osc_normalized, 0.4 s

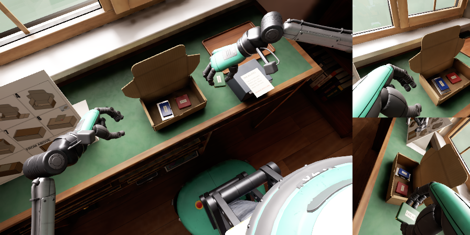R 440 -94 905, 0 -1 -100, 36 93 -1, 35, tips 15 20 124, 24 70 125, 6 70 125, -10 43 56, -22 41 51. L 428 264 946, -9 -52 -85, -99 17 0, 33, tips 15 -22 124, 24 -71 125, 6 -71 125, -10 -40 66, -21 -40 59. Base. Camera 176 174 1476, 34 -12 -93, -45 -89 -5

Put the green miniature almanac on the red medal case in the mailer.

[0.089, 0.516, -0.113, -0.001, 0.010, 0.228, 0.57, 0.000, 0.000, 0.000, 0.000, 0.000, 0.000, 0.000, 0.000, 0.000, 0.000, 0.000, 0.000, 0.000, 0.000, 0.000, 0.000, 0.000, 0.000, 0.000, 0.000, 0.000, 0.31, 0.000, 0.000, 0.000, 0.000, 0.000, 0.000, 0.000, 0.000, 0.000, 0.000, 0.000, 0.000, 0.000, 0.000, 0.000, 0.000, 0.000, 0.000]
